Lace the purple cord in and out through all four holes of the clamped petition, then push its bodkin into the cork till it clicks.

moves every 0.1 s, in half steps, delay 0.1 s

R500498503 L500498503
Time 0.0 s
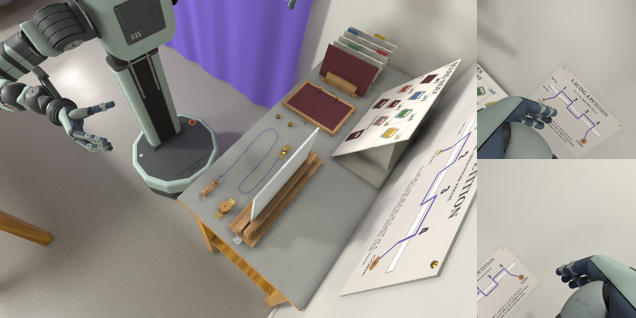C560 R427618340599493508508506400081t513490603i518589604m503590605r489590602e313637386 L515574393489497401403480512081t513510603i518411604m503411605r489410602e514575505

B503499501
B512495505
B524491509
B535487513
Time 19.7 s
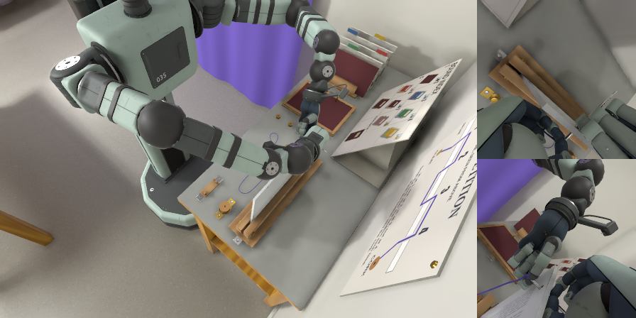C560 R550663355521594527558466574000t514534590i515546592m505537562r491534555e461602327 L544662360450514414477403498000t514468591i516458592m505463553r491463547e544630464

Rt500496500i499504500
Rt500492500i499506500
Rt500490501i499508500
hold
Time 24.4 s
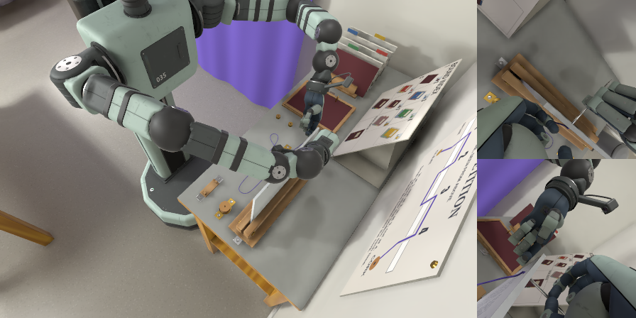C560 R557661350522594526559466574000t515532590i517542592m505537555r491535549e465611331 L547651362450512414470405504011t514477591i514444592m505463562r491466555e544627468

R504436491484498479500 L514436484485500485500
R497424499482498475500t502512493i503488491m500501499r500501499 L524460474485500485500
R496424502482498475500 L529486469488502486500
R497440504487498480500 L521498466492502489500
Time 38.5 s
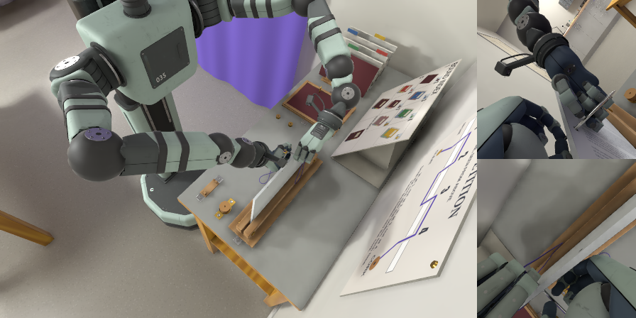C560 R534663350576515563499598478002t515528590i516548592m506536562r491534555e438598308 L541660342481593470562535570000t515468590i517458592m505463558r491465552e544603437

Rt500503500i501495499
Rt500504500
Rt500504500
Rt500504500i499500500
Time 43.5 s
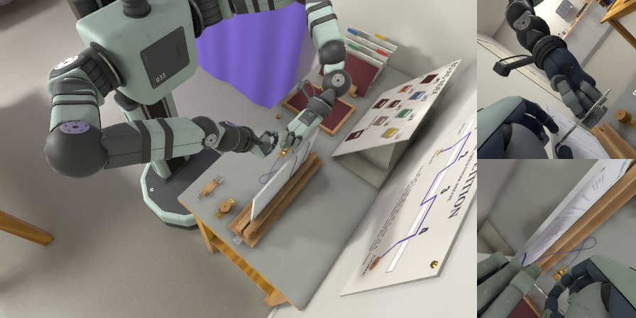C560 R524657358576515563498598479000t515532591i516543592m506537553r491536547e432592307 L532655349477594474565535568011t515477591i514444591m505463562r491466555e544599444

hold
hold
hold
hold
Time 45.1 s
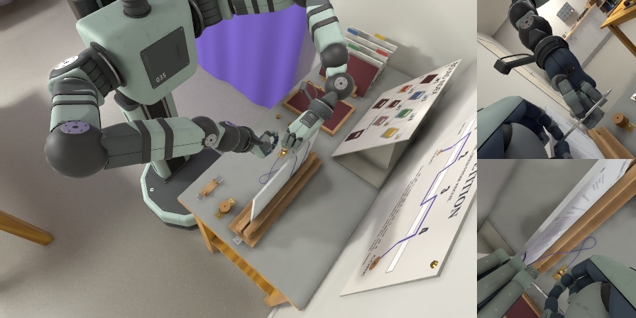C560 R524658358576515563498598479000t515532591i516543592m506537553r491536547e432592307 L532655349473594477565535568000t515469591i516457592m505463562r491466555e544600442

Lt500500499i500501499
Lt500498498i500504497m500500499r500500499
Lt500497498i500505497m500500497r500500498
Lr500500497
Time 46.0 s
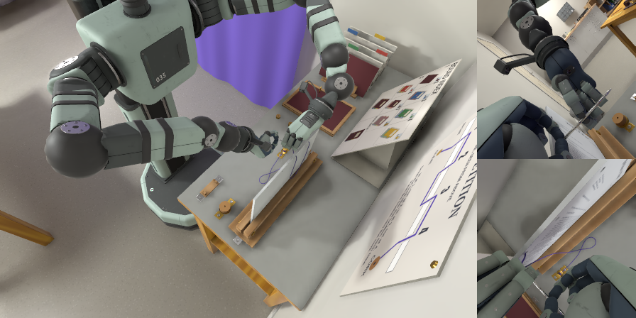C560 R524658358576515563498598479000t515532591i516543592m506537553r491536547e432593307 L532655349473594477565535568000t515468590i517458592m505463556r491466550e544600442

hold
Rt501507496i501493496 Lm500500501
Rt499500500i500499500 Lm500500502r500500501
R498498501t500499500i500501500
Ri499501500 Lm500500502
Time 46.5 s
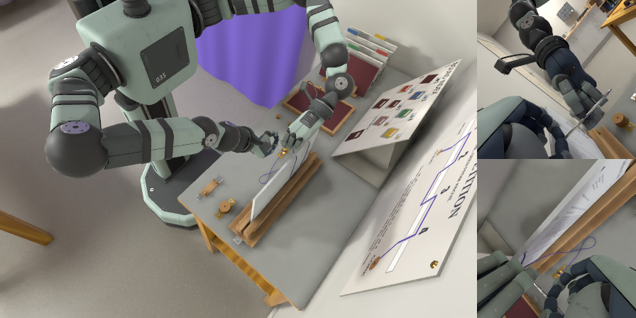C560 R524658358576515563498598479000t515532591i517543592m506537553r491536547e432593307 L532655349473594477565535568000t515468590i517458592m505463557r491465551e544600442

Rt500499500i500502500 Lr500500501
Rt500498500
Rt500495500i499505500
Rt499492500i498509500m500499504r500499504
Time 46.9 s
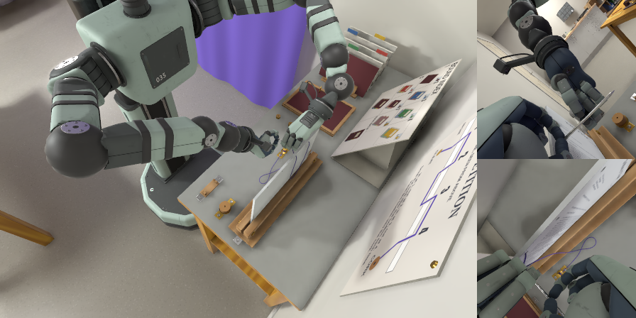C560 R524657358576515563498598479000t515529591i516546592m506537553r491536547e432592307 L532655349473594477565535568000t515468590i517458592m505463558r491465551e544600442

Rt499492500i498510500m500500505r500498505
Rt500496500m500500505r500498506
Rt500499500m500500505r500499504
Rm500500505r500500503
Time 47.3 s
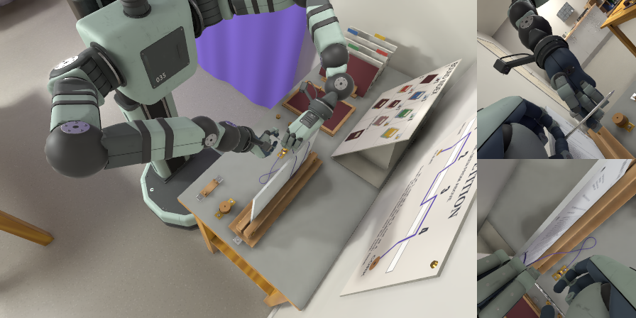C560 R524658358576515563498598479011t514523591i514556592m506537559r491534553e432592307 L532655349473594477565535568000t515468590i517458592m505463558r491465551e544600442

hold
R496498500
R494498497
R489496492
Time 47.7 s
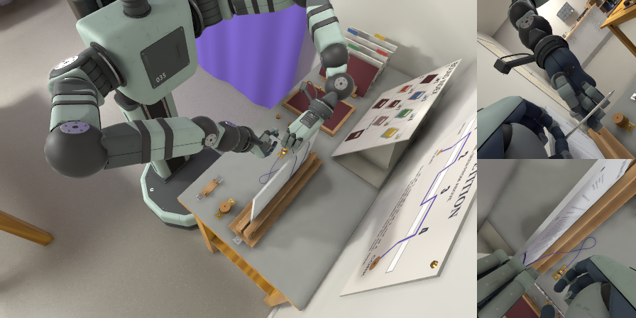C560 R524657357576515563498598479011t514523591i514556592m506537562r491534555e432592307 L532655349473594477565535568000t515468590i517458592m505463558r491465551e544600442

R482494487496496497500 L496494500501498502500
R477494478491490491500 L494482501504494507500
R477492474484480486500 L492460502509490513500
R480488474475470479500 L488436504513484520500
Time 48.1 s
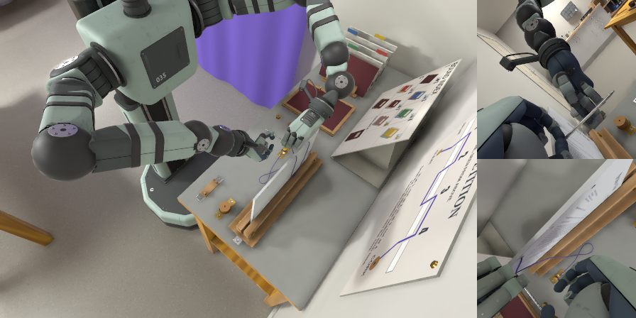C560 R520656353572515568505596473011t514523591i514556592m506537562r491534555e427592305 L531651349469593479560536571000t515468590i517458592m505463558r491465551e544599443

R484482479470464473500 L487414505517478527500
R492476484465460471500 L485398506519474535500
R498474488463458472500 L483390507520472537500
R503474489463458472500 L483390507522472538500
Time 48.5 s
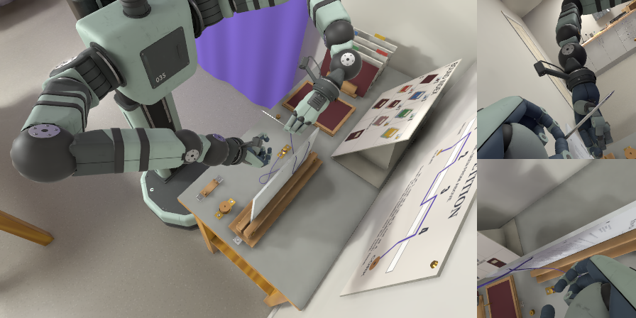C560 R518652350554521582534583456011t514523591i514556592m506537562r491534555e422589305 L527631351451586484537537585000t515468590i517458592m505463558r491465551e544595448

R507476487462458470500 L481390508522472538500
R510478485464458469500 L481390508522472538500
R512484485464458469500 L481390508520472539500e497492511
R514486484464456469500 L481390508520472539500e496490509
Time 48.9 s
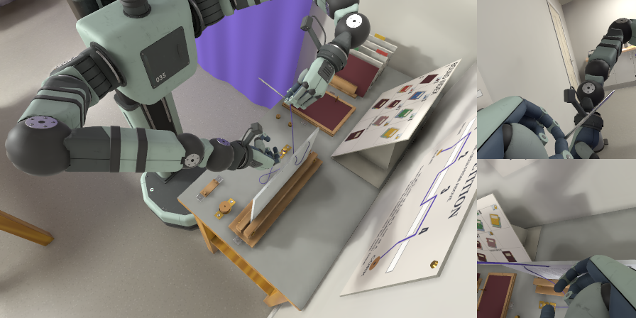C560 R520648347533535588565559452011t514523591i514556592m506537562r491534555e423587306 L523607352432572485509528596000t515468590i517458592m505463558r491465551e542592452

R516488483464456469500 L482390509520472539500e495484507
R516490483465458469500 L481390510520472539500e492480506
R515494481465458469500 L481398510520470539500e491480505
R515498481465456469500 L480408508520470539500
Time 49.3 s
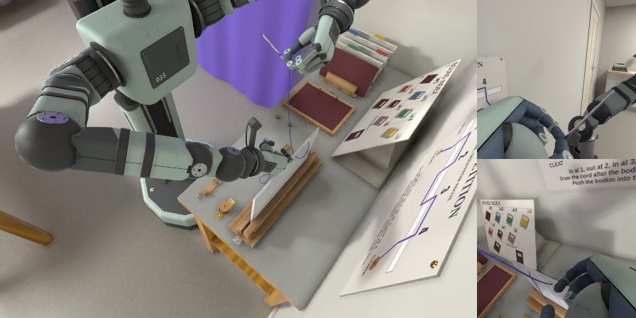C560 R523647342515553584589530465011t514523591i514556592m506537562r491534555e427587308 L519583354417552479482512598000t515468590i517458592m505463558r491465551e541588455

R516500483466456466500 L480438506525470539500
R515504481466456466500 L483482502529470539500
R515504481465456469500 L486532499534470539500
R516502483465458469500 L487576498537470539500
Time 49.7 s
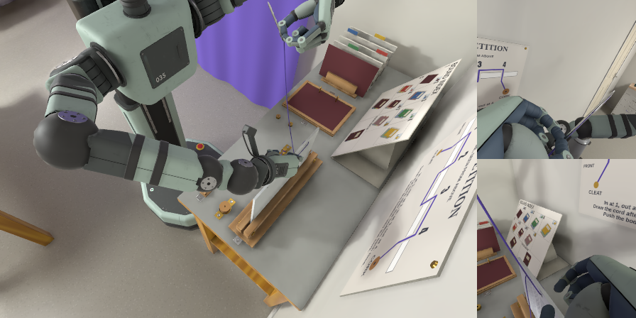C560 R526648338504570571600501493011t514523591i514556592m506537562r491534555e433588309 L516578354411533468461483591000t515468590i517458592m505463558r491465551e541588457

R516502483467458468500 L489602497537470537500
R514504484467458468500 L487610498539468536500
R512504485467458468500 L485612497539468536500e513540502
R510506484466458466500 L484616495540468538500e512542493
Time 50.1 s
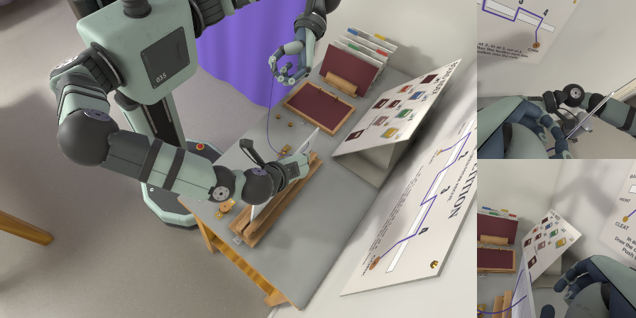C560 R530650334503583555596482522011t514523591i514556592m506537562r491534555e437590311 L514597353412521457453451573000t515468590i517458592m505463558r491465551e543594460

R508512485466456466500 L484616495540466538500e511540492
R504520486468456465500 L485614497539466536500
R501528493472460467500 L485610497538466534500
R495532496475466470500 L483612498538464534500
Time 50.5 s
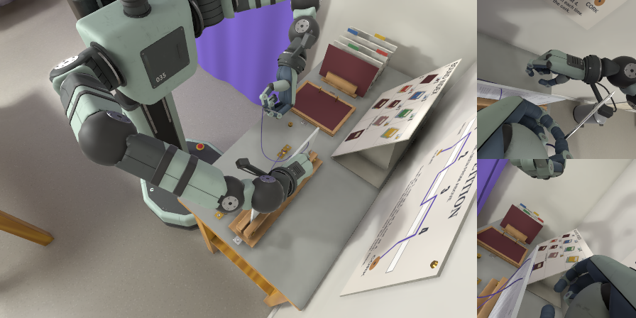C560 R532654330512593534574469560011t514523591i514556592m506537562r491534555e444594314 L512625351422512439457418538000t515468590i517458592m505463558r491465551e545604458

R493530499482472475500 L483612498537464535500
R494522501488480481500 L483610498537464535500
R494514501494490489500 L483604498536466533500e506542468
R496504502498496496500 L484594499531468529500
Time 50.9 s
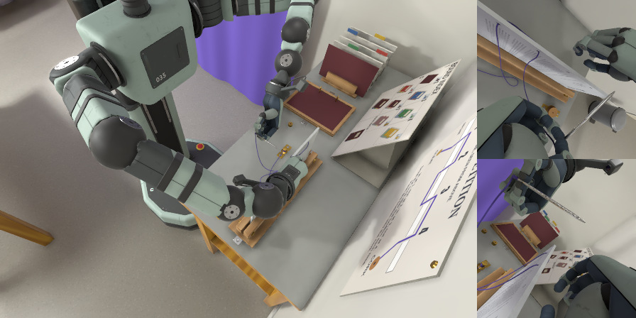C560 R531660329521594527559466573011t514523591i514556592m506537562r491534555e446597314 L509649349437513424475403504000t515468590i517458592m505463558r491465551e547612453

L487574500526474523500
R496498502500500500500 L491548500517482516500
L496526500509490509500
L496508500504496503500
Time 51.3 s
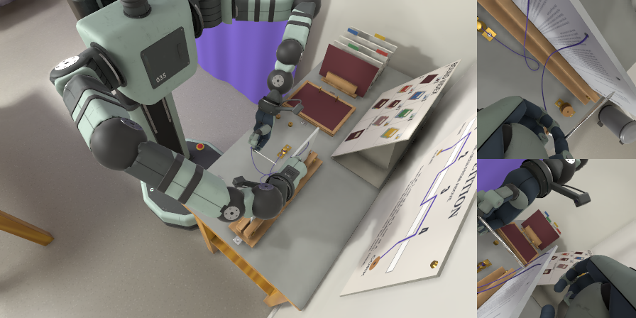C560 R531660329521594527558466574011t514523591i514556592m506537562r491534555e446598314 L508661349446516417489401488000t515468590i517458592m505463558r491465551e547616450

hold
hold
hold
hold
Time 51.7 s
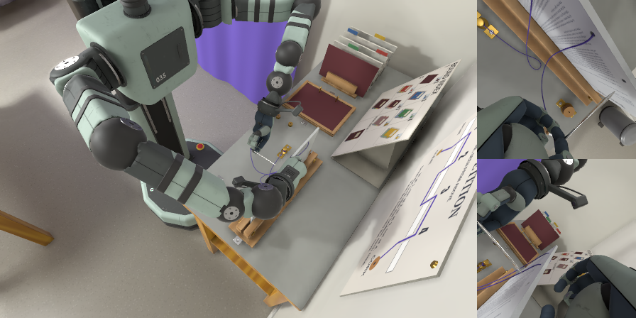C560 R531660329521594527559466574011t514523591i514556592m506537562r491534555e446598314 L508661349447516417489401488000t515468590i517458592m505463558r491465551e547616449

hold
hold
hold
L498500501
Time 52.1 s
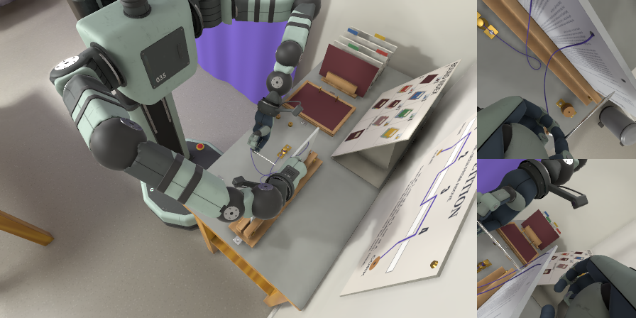C560 R531660329521594527559466574011t514523591i514556592m506537562r491534555e446598314 L508661349447516417489401488000t515468590i517458592m505463558r491465551e547616449

hold
hold
hold
hold
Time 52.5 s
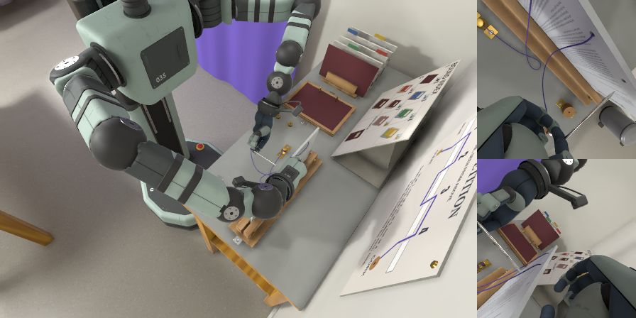C560 R531660329521594527559466574011t514523591i514556592m506537562r491534555e446598314 L508661349447516417489401488000t515468590i517458592m505463558r491465551e547616449

hold
L502498499501500502500
L506498495502502504500
L509498491502504504500
L511498490502504504500
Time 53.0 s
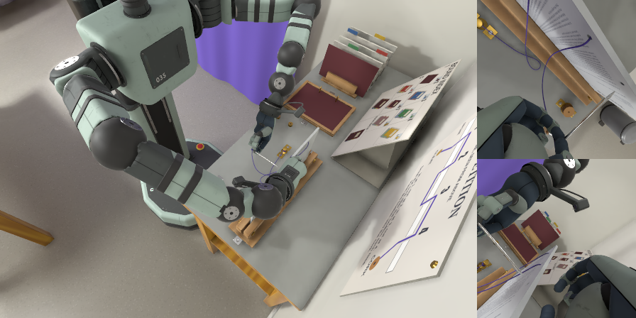C560 R531660329521594527559466574011t514523591i514556592m506537562r491534555e446598314 L509661348445516418491401487000t515468590i517458592m505463558r491465551e547616448

L511498492
L510498493
L511500490
L515502485498500496500
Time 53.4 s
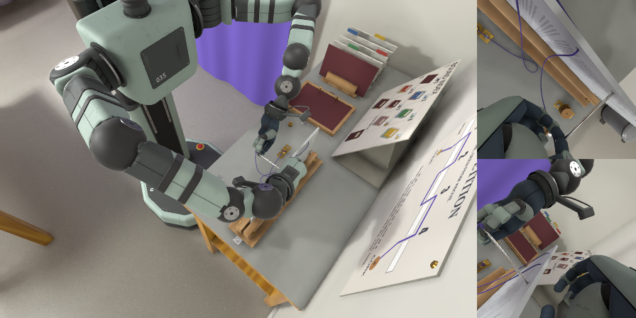C560 R531660329521594527559466574011t514523591i514556592m506537562r491534555e446597314 L512661346444516418492401486000t515468590i517458592m505463558r491465551e547616447

R497504504 L523504479493500490500
R497508508 L529506473488498486500t501497499i501505497
R495514512 L533504472489498488500
R493514513 L533500472493500490500
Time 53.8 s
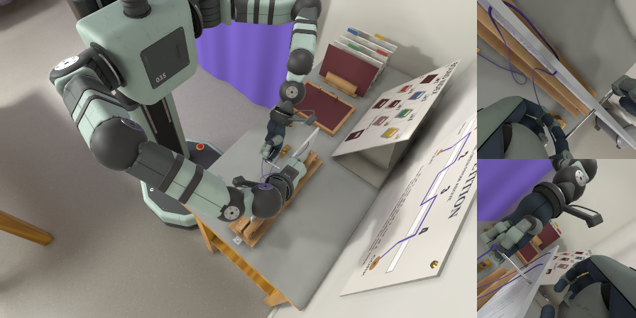C560 R531662330521594527559466573011t514523591i514556592m506537562r491534555e446598314 L518662340446515417484402493000t516468590i519458592m505463558r491465551e546616444

R496510509 L526496477495500494500
R497502504 L518494484e501506486
L510496493t500496498i498505495
hold
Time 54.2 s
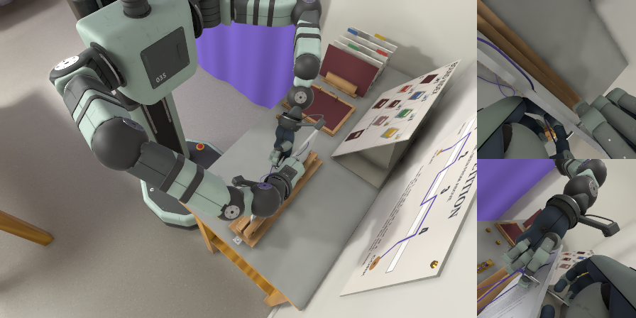C560 R531663331521594527559466574011t514523591i514556592m506537562r491534555e446598314 L522662336446514417482402495000t516469590i519458592m505463558r491465551e546617442

Lt500494498i498507495m500500499
L500498500
hold
Lm500500499r500500499
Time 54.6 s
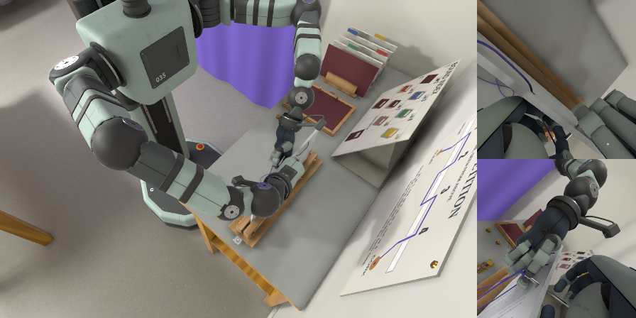C560 R531663331521594527559466573011t514523591i514556592m506537562r491534555e446598314 L523662336446514417482402495000t515468591i518458592m505463557r491465551e546617442

Lt501493497i500508494
hold
Lt502492496i501509493m500500499r500499499
hold
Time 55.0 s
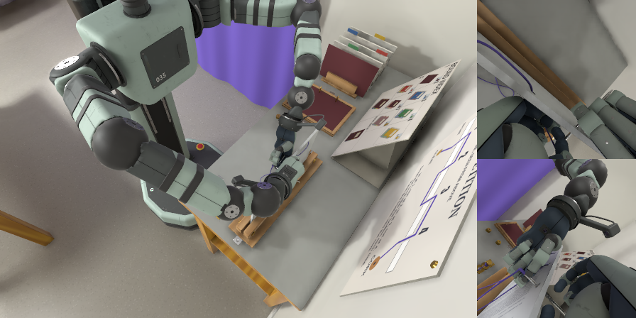C560 R531663331521594527559466574011t514523591i514556592m506537562r491534555e446598314 L523662336446514417481402495000t515468591i516458592m505463556r491465550e546617442

Lt502491495m500500499r500500499
Lt502494497i502507495
Lt502496498i501505496
Lm500500501r500500501
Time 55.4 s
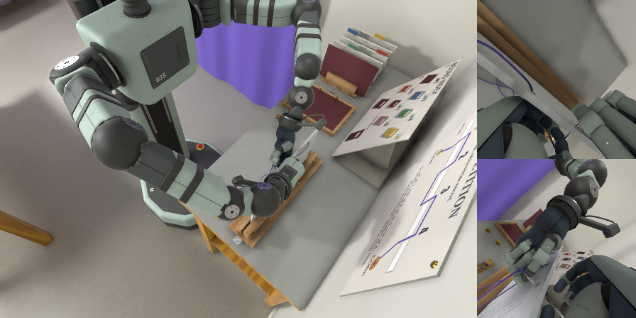C560 R531663331521594527559466574011t514523591i514556592m506537562r491534555e446598314 L523662336446514417481402495000t515468590i516458592m506463556r491465549e546617442

hold
R496500500501500502500t500503500i500496500 Lm500500502r500500502
R496502500505504506500t500505500i501494500
R496502497506506508500
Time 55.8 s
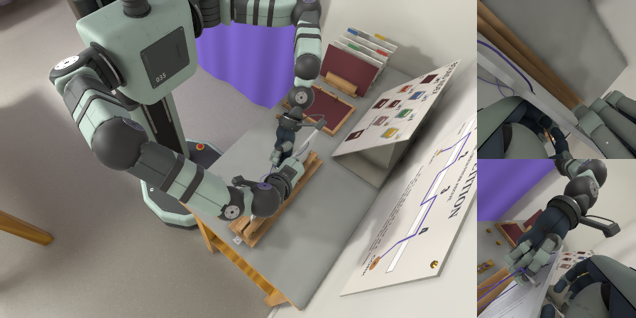C560 R530663331519594528560466572007t514525591i515553592m506537562r491534555e446598314 L523662336446514417481402495000t515468590i516458592m506463557r491465551e546617442

Ri501494500
Ri500494500
Rt500501500i500494500
Rt500502500i501495499
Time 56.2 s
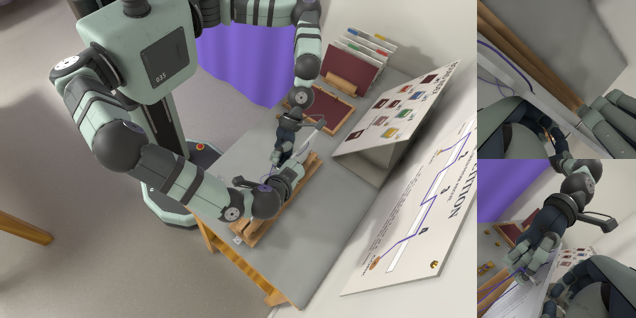C560 R530664331518594529562466571001t514528591i515546593m506537562r491534555e446599313 L523662336446514417481402495000t515468590i516458592m506463557r491465552e546617442

Rt500504500
Rt500505500i500499500
Rt500505500
Rt500501499i500498499
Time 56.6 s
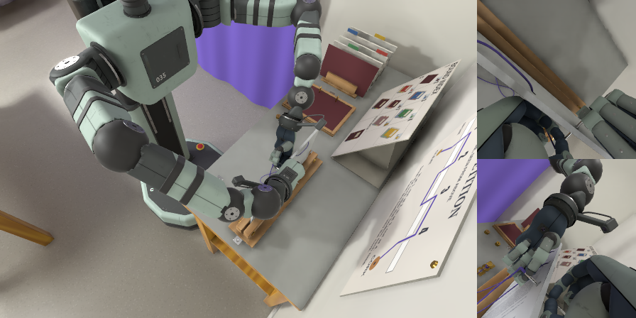C560 R530664331518594529562466571000t514532591i516544593m506537562r491534555e446599313 L523662336446514417482402495000t515468590i516458592m506463557r491465552e546617442

Rt501502498i501495497m500500498r500500499
Rt501503497i502494496m500500497r500500497
hold
Rm500500497r500500498
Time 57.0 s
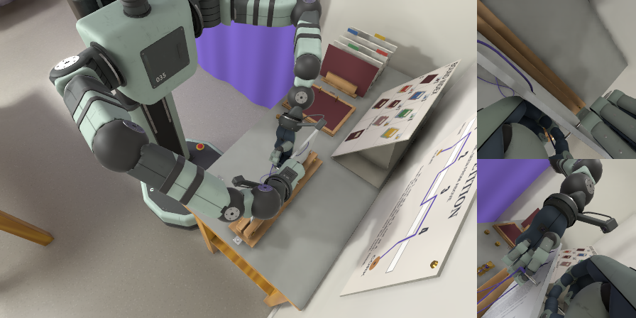C560 R531664331518594529562466571000t515532590i518543592m506537560r491534553e446599313 L523662336446514417482402495000t515468590i516458592m506463557r491465552e546617442

Rr500500498 Lt501498499i501503498
Ri499495497m500500498r500501498 Lt500499500i500501500
Rr500501499 Lt500501500i500499500
hold
